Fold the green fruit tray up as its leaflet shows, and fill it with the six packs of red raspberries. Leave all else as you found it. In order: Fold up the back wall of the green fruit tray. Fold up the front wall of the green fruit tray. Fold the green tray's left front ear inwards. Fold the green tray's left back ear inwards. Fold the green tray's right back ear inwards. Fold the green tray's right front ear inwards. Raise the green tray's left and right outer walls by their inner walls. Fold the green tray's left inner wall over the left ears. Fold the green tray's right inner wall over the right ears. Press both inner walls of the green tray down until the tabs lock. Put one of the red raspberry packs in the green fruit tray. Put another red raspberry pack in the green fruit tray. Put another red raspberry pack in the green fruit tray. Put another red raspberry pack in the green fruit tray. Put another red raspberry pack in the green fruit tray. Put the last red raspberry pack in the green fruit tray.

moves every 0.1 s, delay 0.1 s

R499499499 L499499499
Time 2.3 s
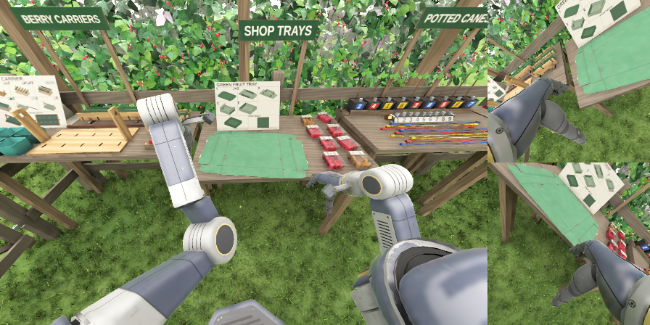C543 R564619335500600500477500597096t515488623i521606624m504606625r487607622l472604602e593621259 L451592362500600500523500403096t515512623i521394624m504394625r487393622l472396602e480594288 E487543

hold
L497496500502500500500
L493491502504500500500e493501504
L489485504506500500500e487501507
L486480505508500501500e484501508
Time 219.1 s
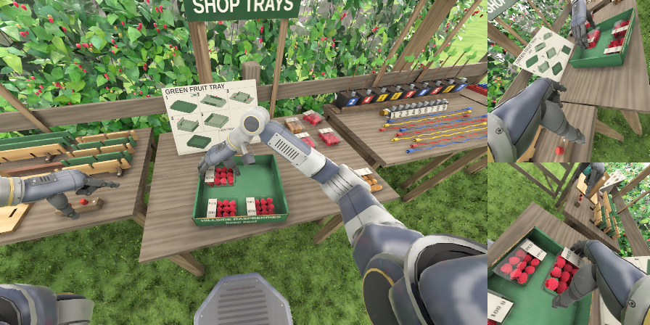C549 R478615337500600501400500493096t515486622i521610621m504609625r488609621l472604602e568595312 L394605307509599511437514423072t515512623i515395624m506456575r490460567l478461560e377568208 E494549

Rt498506501r500492502
R502499499
hold
hold
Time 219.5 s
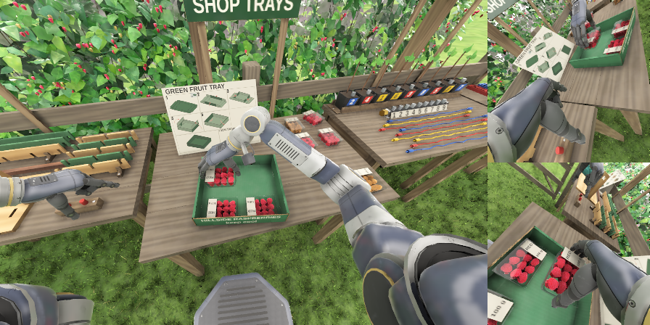C549 R479615337500600501400500493096t516486622i521610621m504609625r487608621l472604602e568595312 L394605307509599511437514423072t515512623i515395624m506456575r490460567l478461560e377568208 E494549

hold
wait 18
R502514500
R503529500
R503533499
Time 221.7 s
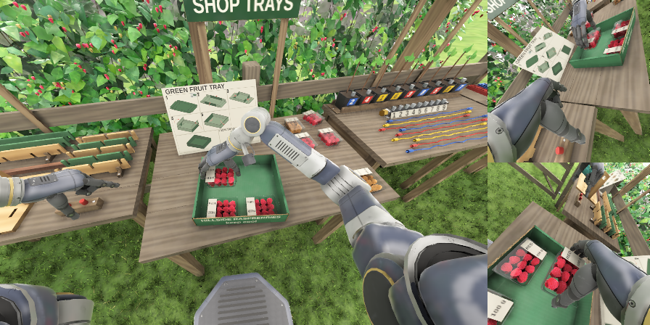C549 R479619337500600501400500493096t516486622i521610621m504609625r487608621l472604602e569599310 L394605307509599511437514423072t515512623i515395624m506456575r490460567l478461560e377568208 E494549

R503530498
R502526496
R502520495t497505501m501494501r501495502e503508492
R501510495t499502500i500499500m500498500r500498501
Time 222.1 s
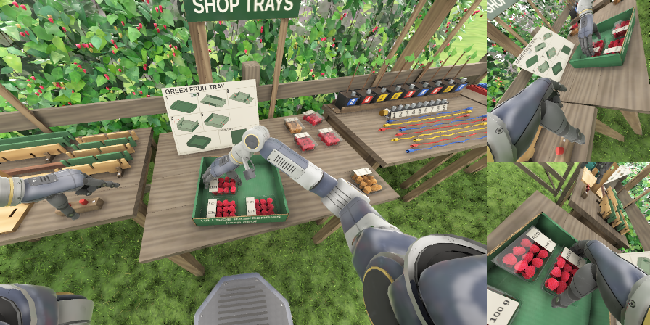C549 R480632336500600501400500493096t516486622i521610621m504609625r487608621l472604602e570605305 L394605307509599511437514423072t515512623i515395624m506456575r490460567l478461560e377568208 E494549

R501502498t500499500i500501500m500501500r500501500
Rt500498499i500503499m500502499r500502498l500502499
Rt500497498i500504497m500504498r500503498l500504497
Rt500497498r500504497
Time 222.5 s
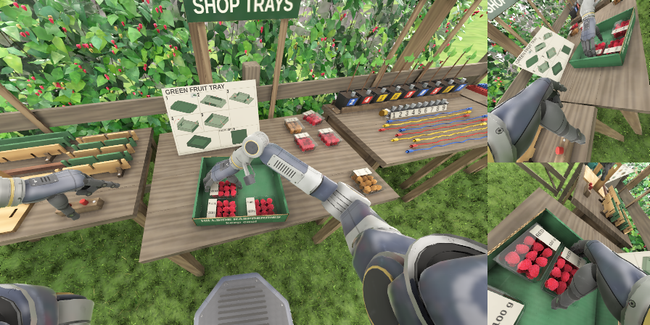C549 R480634336500600501400500493096t516484621i521612620m504610625r487610621l472604602e570605305 L394605307509599511437514423072t515512623i515395624m506456575r490460567l478461560e377568208 E494549

Rt500496498i500500499m500504497r500505497l500504497
Ri500499502m500504497r500505497l500505497
Rt500498499i500500502r500503498
Ri500501501m500501499l500504497
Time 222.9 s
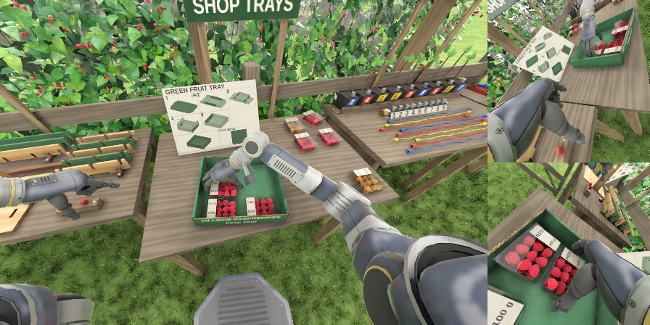C549 R480634336500600501400500493096t516480619i521614619m504615621r487615617l472607601e570605305 L394605307509599511437514423072t515512623i515395624m506456575r490460567l478461560e377568208 E494549

Rl500504497
Ri500500499
hold
hold
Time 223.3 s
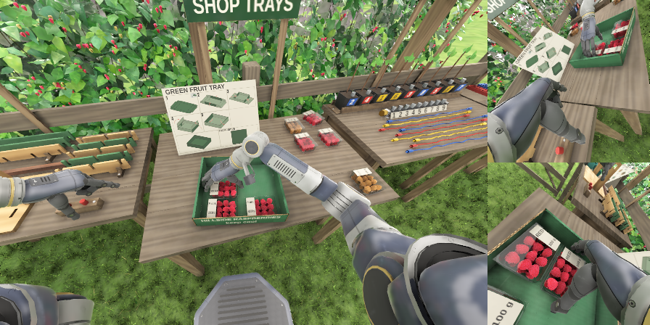C549 R480634336500600501400500493096t516479618i521614619m504616620r487616616l472613596e570605305 L394605307509599511437514423072t515512623i515395624m506456575r490460567l478461560e377568208 E494549

Ri500501500
Rt499499499
hold
hold
hold
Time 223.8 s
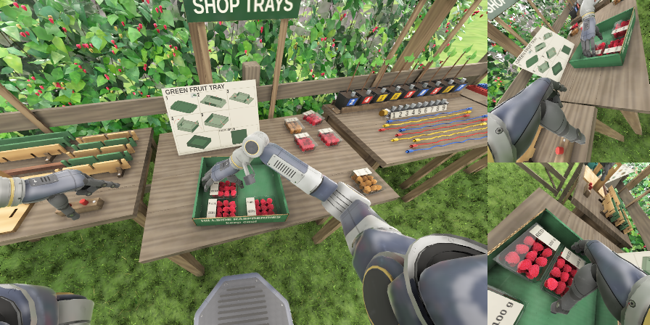C549 R480634336500600501400500493096t515479618i521615619m504616620r487616616l472613596e570605305 L394605307509599511437514423072t515512623i515395624m506456575r490460567l478461560e377568208 E494549

hold
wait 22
R501476499
R504455501500501500500
R514455508500506500500
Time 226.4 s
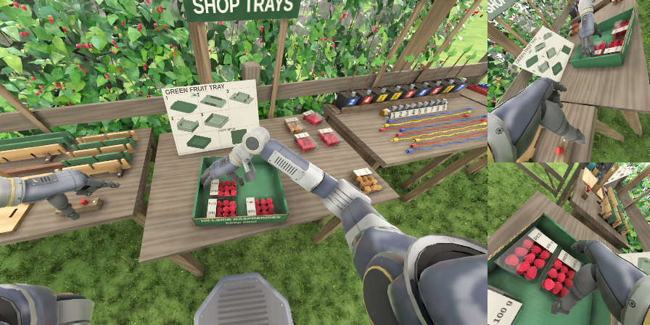C549 R480624336500600501400500493096t515479617i521615619m504616620r487616616l472613596e570601308 L394605307509599511437514423072t515512623i515395624m506456575r490460567l478461560e377568208 E494549

R526466517499511500500t500499500i500501499m500500499
R537482525499515500500e522492497
R543496530500517500500m500501499r500501499l500501499e525498491
R545501532500518500500e523502487
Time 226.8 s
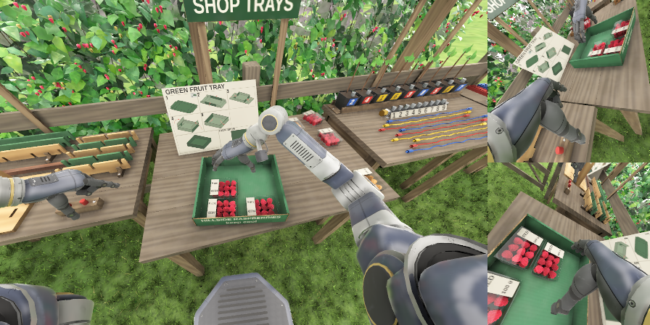C549 R492615345500600500401500511096t515478618i521616618m504616619r487616616l472613596e576597308 L394605307509599511437514423072t515512623i515395624m506456575r490460567l478461560e377568208 E494549

R545502531500518500500t500499500e520502487
R545502531501518500500e518501489
R545502532500518500500t499499499i500501499m500501499r500501500l499503498e516500490
R545501532500518500500e513498492
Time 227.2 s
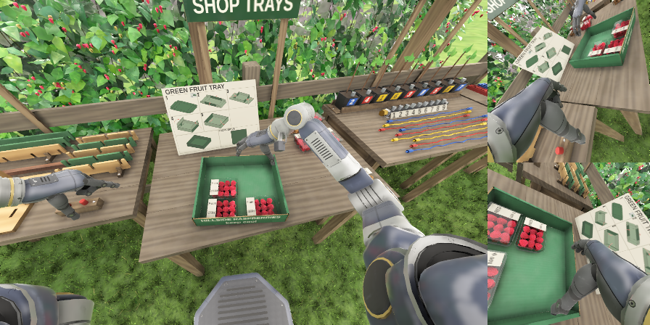C549 R512616359500600500408500539096t515477618i521616618m504617619r487617615l472612597e585598303 L394605307509599511437514423072t515512623i515395624m506456575r490460567l478461560e377568208 E494549

R545501531501518500500t499499499m500501499r500501499e511497494
R545502531501518499500t501499500i500501500l500501499e510497495
R544501531500518500500t501499499i500501499m500501499e508495498
R544501531500518500500m500501500e507493499
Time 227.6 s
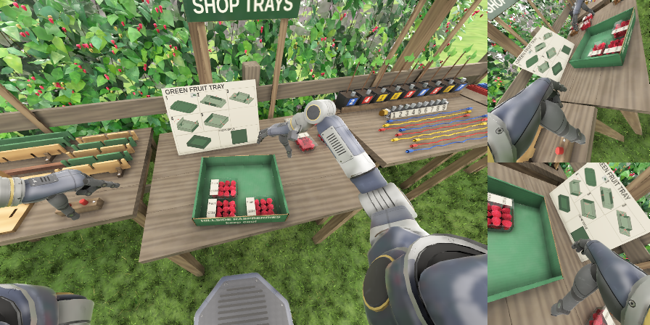C549 R534617375500600500424500565096t515476617i521617617m504618618r487618614l472615594e591597299 L394605307509599511437514423072t515512623i515395624m506456575r490460567l478461560e377568208 E494549

R545502531501518500500t500499499i500501499m500501500r501501499l500501499
R545501531501518500500
R544501532500519500500r500501499l500501499
R544502531500518499500r500501500
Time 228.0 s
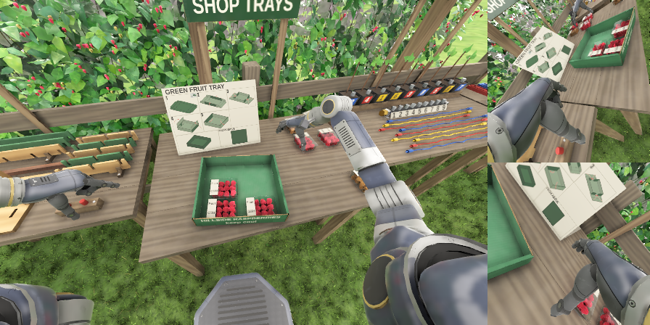C549 R552618388499600500443500582096t515475616i521618616m504619618r488619614l472616593e593595299 L394605307509599511437514423072t515512623i515395624m506456575r490460567l478461560e377568208 E494549

R544501531501518499500t500499499i500501499m500501499r500501500l500501499
R544501531501518500500e499483511
R541501529501517500500
R525500517501511499500
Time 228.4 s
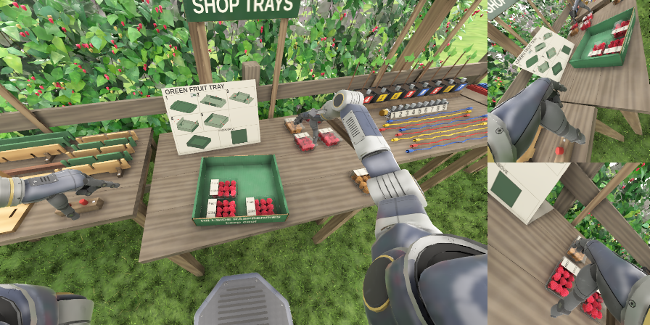C549 R573619404499600500470500596096t515475615i521619615m504620617r488620613l472617592e592586305 L394605307509599511437514423072t515512623i515395624m506456575r490460567l478461560e377568207 E494549

R507499505
hold
hold
hold
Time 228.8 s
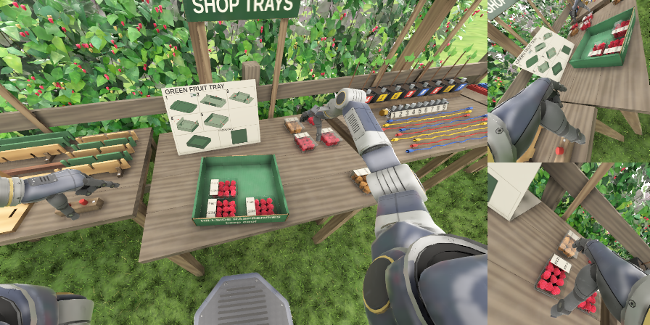C549 R575619405500600501474500596096t515475615i521619615m504620617r488620613l472617592e592585305 L394605307509599511437514423072t515512623i515395624m506456575r490460567l478461560e377568207 E494549

hold
hold
R499500499
hold
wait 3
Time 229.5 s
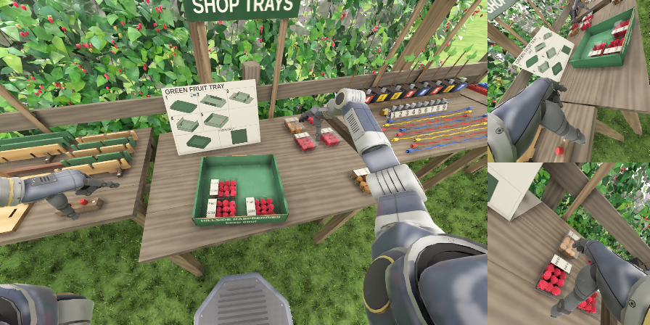C549 R575619405500600501473500596096t515475615i521619615m504620617r488620613l472617592e591586305 L394605307509599511437514423072t515512623i515395624m506456575r490460567l478461560e377568207 E494549

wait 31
R501515499
R501531499500499501500
R501536499
R501531499
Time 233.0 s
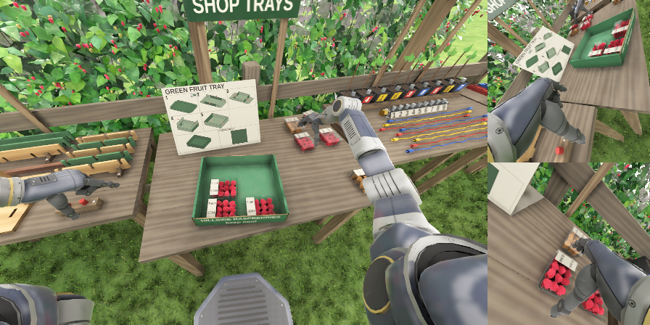C549 R575630405500600500473500596096t515475615i521619615m504620617r488620613l472617592e590590304 L394605307509599511437514423072t515512623i515395624m506456575r490460567l478461560e377568207 E494549

R501519499
R500508499
hold
hold
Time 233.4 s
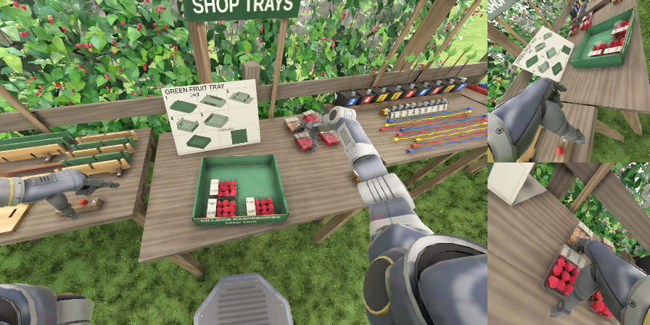C549 R575635405500600501473499596096t515475615i521619615m504620617r488620613l472617592e589593304 L394605307509599511437514423072t515512623i515395624m506456575r490460567l478461560e377568207 E494549

Rt500502502i500498502m500496503r500495503l500497503
Rt500504503i500497503m500495504r500495504l500496503
Rt500504503i500496503r500495503l500496504
Ri500495503m500495503r500495503l500495504
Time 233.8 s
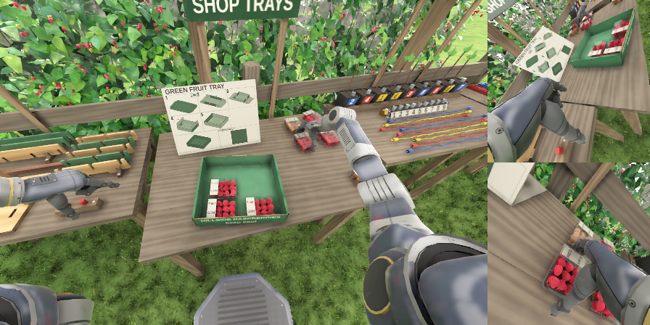C549 R575635405500600501473499596096t515477617i521617617m504616620r488616617l472614595e589593304 L394605307509599511437514423072t515512623i515395624m506456575r490460567l478461560e377568207 E494549

Rt500502501i500494503m500494503r500494503l500496503
Rt500503501i500495503m500494503r500495503l500495503
Rt500503502i500496503m500495503r500495503l500495503
Ri500497502m500495502r500496502l500495504
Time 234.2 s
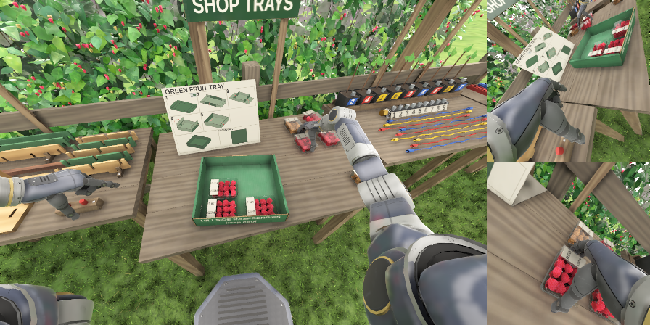C549 R575635405500600501473499596096t515481619i521611621m504609624r488609620l472607600e589593304 L394605307509599511437514423072t515512623i515395624m506456575r490460567l478461560e377568207 E494549

Rt501504503i500495503m500495502r500495501
Rt501505503i500494503m500495501r500495500
Rt500504501i500499500m501500500r500498500l501497502
Rt500509503i500497501m500500499
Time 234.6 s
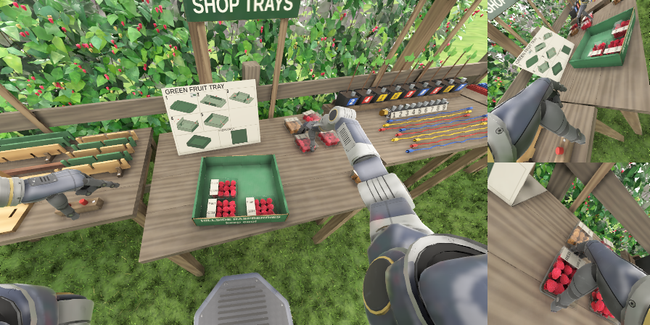C549 R575635405500600501473499596096t515481620i521608623m504606625r488605621l472603603e589593304 L394605307509599511437514423072t515512623i515395624m506456575r490460567l478461560e377568208 E494549

Rt499514504i500496501m500499500r500498501
Rt499515504i500494502m500497501
Rm500497501
Rt499513503
hold
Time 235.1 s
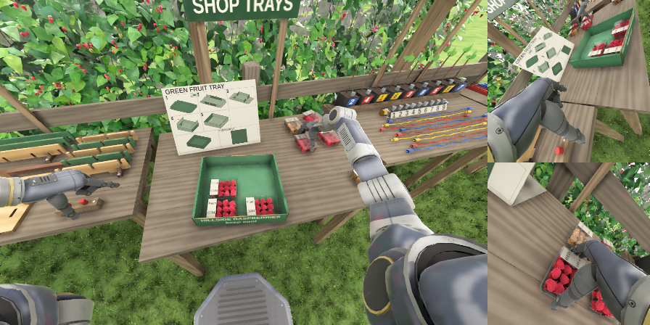C549 R575635405499600501473499596096t515484621i521609623m504607625r488606621l472602604e589593304 L394605307509599511437514423072t515512623i515395624m506456575r490460567l478461560e377568208 E494549

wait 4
Rt498511502m500495500r500496501
hold
hold
hold
R500479499
R499457498500499499500t497510502m500495501e508481504
R493449492501495499500e511480502
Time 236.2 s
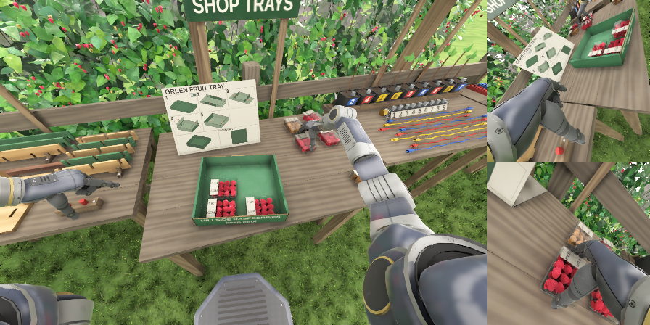C549 R575629405500600500472500596096t516485622i521610623m504607625r488607621l472602604e591589304 L394605307509599511437514423072t515512623i515395624m506456575r490460567l478461560e377568207 E494549

R485457482500491500500
R478474474500486500500
R473491470500483500500
R472499469499482501500
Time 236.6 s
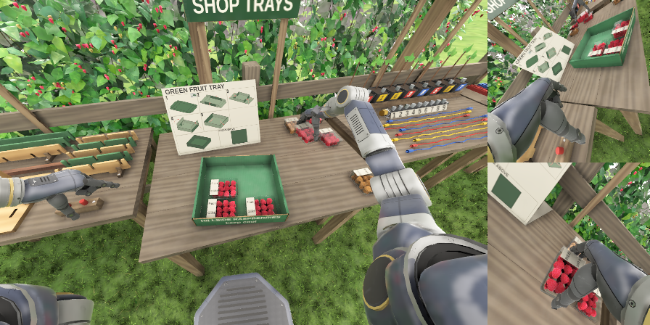C549 R567615397501600501457499590096t515484622i521609623m504607625r488607621l472602604e595589301 L394605307509599511437514423072t515512623i515395624m506456575r490460567l478461560e377568208 E494549

R471500468499482501500
R471500468500481500500t497509502i501492502r501495501
R471499468500481500500e502508493
R471499468500482500500e502507494
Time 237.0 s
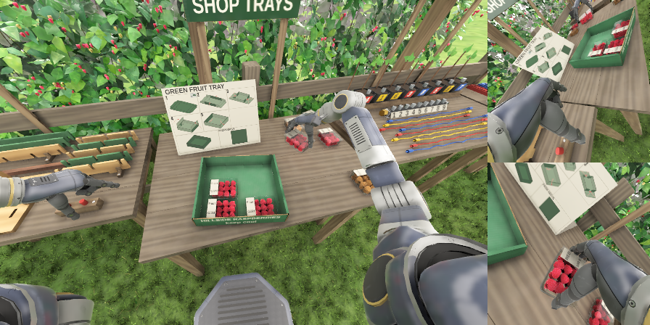C549 R555615383501600501433500574096t515484621i521609623m504607625r488607621l472602604e596594297 L394605307509599511437514423072t515512623i515395624m506456575r490460567l478461560e377568207 E494549

R471500468500482500500e499507496
R471500468499482501500
R472499469499482501500
R471500468500481500500
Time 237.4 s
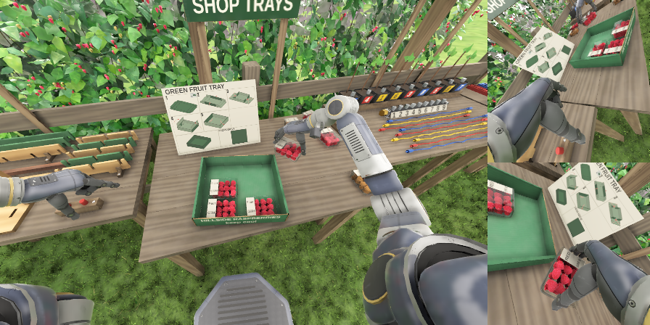C549 R541615369500600501415500553096t514483621i522608623m504607625r488606621l472602604e595598295 L394605307509599511437514423072t515512623i515395624m506456575r490460567l478461560e377568208 E494549

R471500468500481500500
R472499468499482500500
R472499468499482500500t500510503i499494502e495502503
R471499469500482500500e494501504
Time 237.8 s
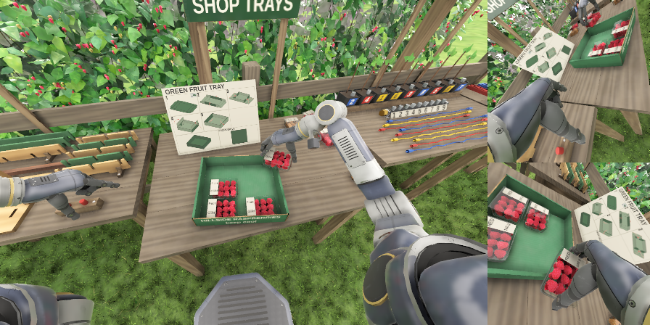C549 R529615355500600501404500527096t514483621i522608623m504607625r488606621l472602604e592600296 L394605307509599511437514423072t515512623i515395624m506456575r490460567l478461560e377568208 E494549

R471500469500482500500e492502505
R471500468500482500500e491502507
R474499470499483500500
R485499481499489501500
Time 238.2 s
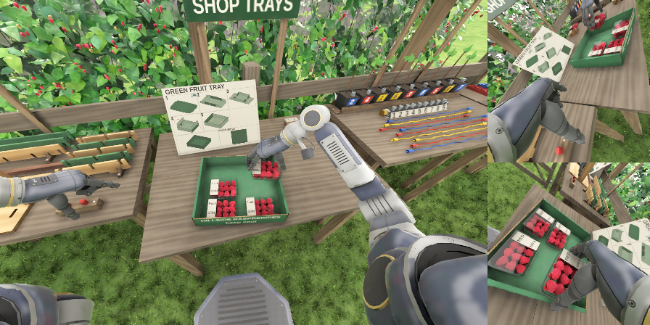C549 R516615341501600501400501499096t514482621i521607623m504606625r488605621l472602604e589601298 L394605307509599511437514423072t515512623i515395624m506456575r490460567l478461560e377568208 E494549

R496499494
Rt500511503i500496501m500497501
hold
hold
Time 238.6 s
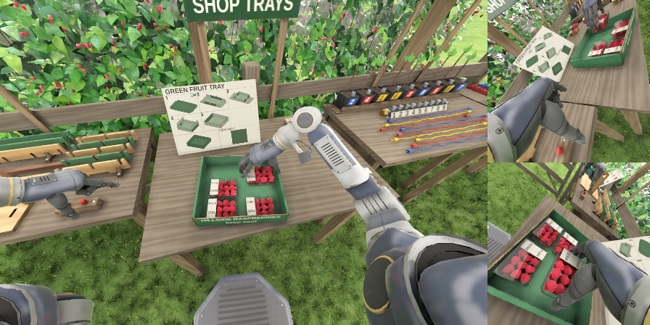C549 R513615338500600500400500493096t515482621i521608623m504606625r488605621l472602604e588601299 L394605307509599511437514423072t515512623i515395624m506456575r490460567l478461560e377568208 E494549

hold
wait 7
Rt498511502m500497500r500496501
hold
hold
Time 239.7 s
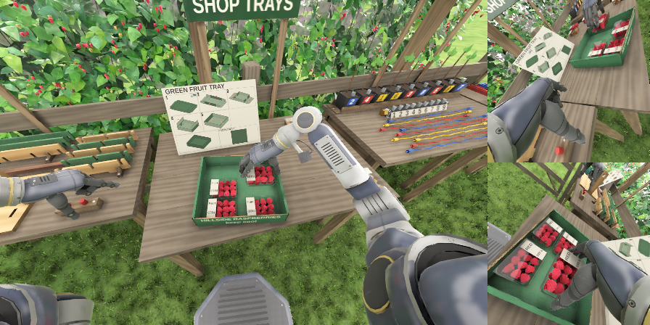C549 R513615339500600500400500493096t516483621i521608623m504606625r488605621l472602604e588601299 L394605307509599511437514423072t515512623i515395624m506456575r490460567l478461560e377568208 E494549

hold
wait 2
Rt497509502m500495501r500495502
hold
hold
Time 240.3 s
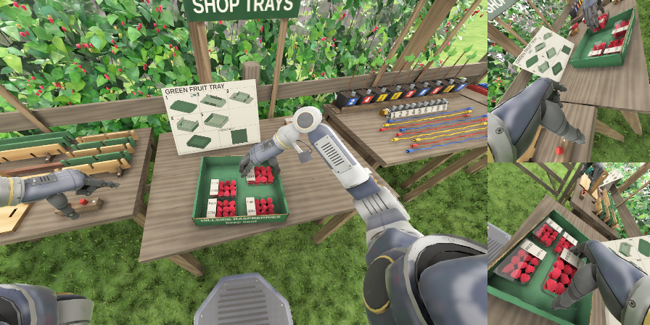C549 R513615339500600500400500493096t515484621i521609623m504606625r488606622l472602604e588601299 L394605307509599511437514423072t515512623i515395624m506456575r490460567l478461560e377568208 E494549

hold
Rm500496500r500497501
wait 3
R501514499
R501528499
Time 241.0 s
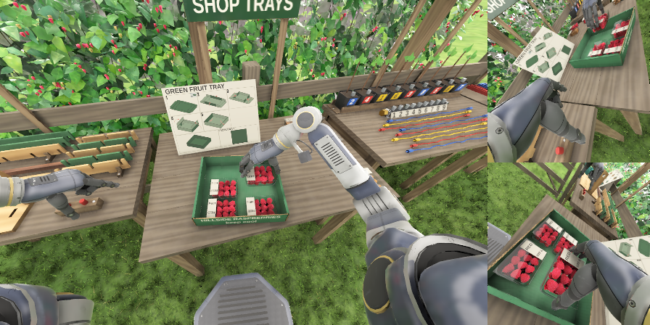C549 R513615339500600500400500493096t515483621i521608623m504606625r488606622l472602604e588601299 L394605307509599511437514423072t515512623i515395624m506456575r490460567l478461560e377568208 E494549

R501532499
R501530498
R501525496
R501519495t498507502i500496502m500497501r501497501e501507490
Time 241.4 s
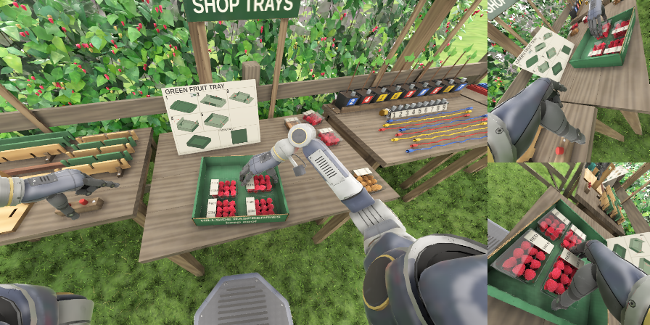C549 R513629338500600500400500493096t515483621i521608623m504606625r488606622l472602604e587608293 L394605307509599511437514423072t515512623i515395624m506456575r490460567l478461560e377568208 E494549

R500510496t499502500i500499500m500499500r500499500
Rt500499500i500501500m500501500r500501500l500501500
Rt500498499i500502499m500502499r500502499l500502499
Rt500497498i500504498m500503498r500504498l500503498
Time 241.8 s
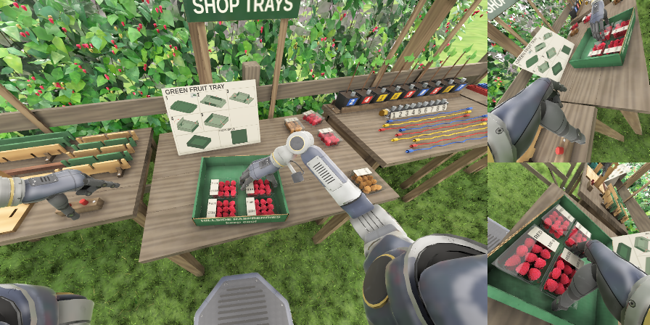C549 R513634337500600500400500493096t514482620i521609623m504608625r488607622l472602604e587610290 L394605307509599511437514423072t515512623i515395624m506456575r490460567l478461560e377568208 E494549

Rt500496497i500505497m500504497r500505497l500504497
R501500499i500506496m500506496r500507496l500509494
Rt501499499i500503498m500505497
hold
